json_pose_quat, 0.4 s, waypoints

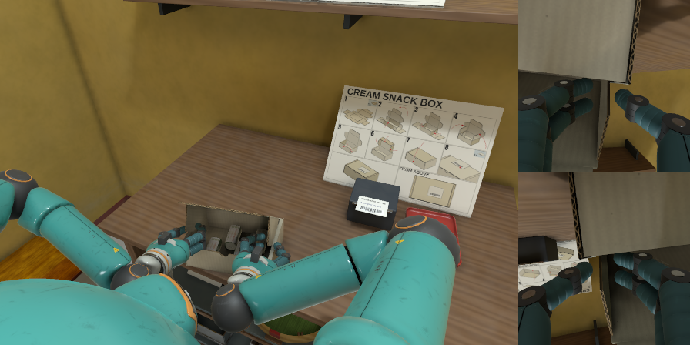R 459 -93 92, 92 -2 -38, 5 100 8, 22, tips 0 -20 146, 12 18 147, -12 19 147. L 458 98 93, 92 2 -39, -5 100 -7, 22, tips 0 20 146, 12 -19 147, -12 -18 147. Base. Camera -38 -223 676, 77 22 -59, 25 -97 -4
{"right": {"position": [0.459, -0.093, 0.092], "rotation": [0.557, 0.042, 0.830, 0.017], "gripper": 0.022, "thumb": [0.000, -0.020, 0.146], "index": [0.012, 0.018, 0.147], "middle": [-0.012, 0.019, 0.147]}, "left": {"position": [0.458, 0.098, 0.093], "rotation": [0.553, -0.041, 0.832, -0.015], "gripper": 0.022, "thumb": [0.000, 0.020, 0.146], "index": [0.012, -0.019, 0.147], "middle": [-0.012, -0.018, 0.147]}, "base": [0.000, 0.000, 0.000]}

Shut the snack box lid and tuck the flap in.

{"right": {"position": [0.443, -0.094, 0.100], "rotation": [0.547, 0.033, 0.836, 0.010], "index": [0.012, 0.019, 0.147]}, "left": {"position": [0.441, 0.099, 0.103], "rotation": [0.545, -0.029, 0.838, -0.012], "gripper": 0.021}}
